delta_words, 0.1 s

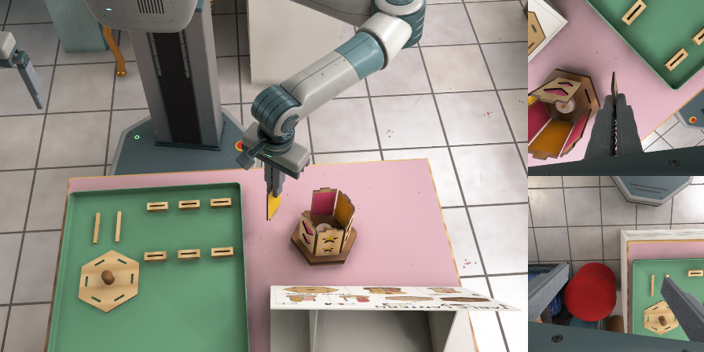R -530 906 795, 0 100 0, 99 0 -11, 128. L 13 1057 670, -1 100 0, -83 -1 55, 3. Base. Camera 2055, -1 83 55, 100 1 0

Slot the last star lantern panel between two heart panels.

R right 0 L right 53 down 15 near 10 ccw 6 close 3 B500500500
